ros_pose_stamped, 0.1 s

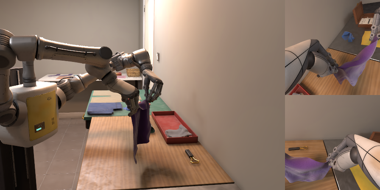R 646 -101 288, 8 31 -95, 98 -18 2, 0, tips 18 48 133, 26 56 136, 3 49 135, -12 51 131. L 656 97 294, -10 -32 -94, -95 30 0, 0, tips 17 -41 136, 24 -52 135, 9 -52 136, -11 -51 131. Base. Camera 997 -1060 571, -30 93 -21, 95 31 1
right_pose: {position: {x: 0.6458, y: -0.1010, z: 0.2882}, orientation: {x: -0.758, y: -0.631, z: -0.133, w: 0.095}}
right_gripper: {position: 0.0000}
right_thumb: {thumb_x: 0.0183, thumb_y: 0.0484, thumb_z: 0.1330}
right_index: {index_x: 0.0264, index_y: 0.0557, index_z: 0.1362}
right_middle: {middle_x: 0.0030, middle_y: 0.0491, middle_z: 0.1346}
right_ring: {ring_x: -0.0116, ring_y: 0.0508, ring_z: 0.1312}
left_pose: {position: {x: 0.6559, y: 0.0973, z: 0.2937}, orientation: {x: 0.583, y: -0.794, z: 0.100, w: 0.138}}
left_gripper: {position: 0.0000}
left_thumb: {thumb_x: 0.0168, thumb_y: -0.0407, thumb_z: 0.1356}
left_index: {index_x: 0.0242, index_y: -0.0523, index_z: 0.1351}
left_middle: {middle_x: 0.0087, middle_y: -0.0525, middle_z: 0.1364}
left_ring: {ring_x: -0.0110, ring_y: -0.0512, ring_z: 0.1311}
base: {forward: 0.0000, left: 0.0000, turn_left: 0.000}

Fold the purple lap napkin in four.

right_pose: {position: {x: 0.6479, y: -0.0999, z: 0.2959}, orientation: {x: -0.754, y: -0.646, z: -0.101, w: 0.070}}
right_thumb: {thumb_x: 0.0212, thumb_y: 0.0752, thumb_z: 0.1201}
right_index: {index_x: 0.0198, index_y: 0.0347, index_z: 0.1266}
right_middle: {middle_x: 0.0051, middle_y: 0.0418, middle_z: 0.1306}
right_ring: {ring_x: -0.0115, ring_y: 0.0516, ring_z: 0.1315}
left_pose: {position: {x: 0.6527, y: 0.0990, z: 0.2879}, orientation: {x: 0.605, y: -0.773, z: 0.116, w: 0.150}}
left_thumb: {thumb_x: 0.0217, thumb_y: -0.0770, thumb_z: 0.1188}
left_index: {index_x: 0.0204, index_y: -0.0356, index_z: 0.1279}
left_middle: {middle_x: 0.0057, middle_y: -0.0424, middle_z: 0.1305}
left_ring: {ring_x: -0.0110, ring_y: -0.0511, ring_z: 0.1311}
base: {forward: -0.0001, left: -0.0001, turn_left: 0.000}
